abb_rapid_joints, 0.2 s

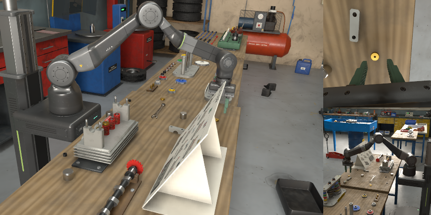R joints -22 62 47 0 71 112, 717 201 879, 0 0 -100, 100 1 0, 42. Torso joints 445. Base. Camera 797 -1052 1400, -25 88 -40, 96 29 5
MoveAbsJ [-22.4,62.4,46.7,0.1,70.8,111.9], vmax, fine, tool0;
g_MoveTo 42.3;
Set_torso [445.3];
Set_base [0.0,0.0,0.0];

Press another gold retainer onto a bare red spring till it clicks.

MoveAbsJ [-22.3,62.3,46.8,0.1,70.8,111.9], vmax, fine, tool0;
Set_base [0.0,0.1,0.0];
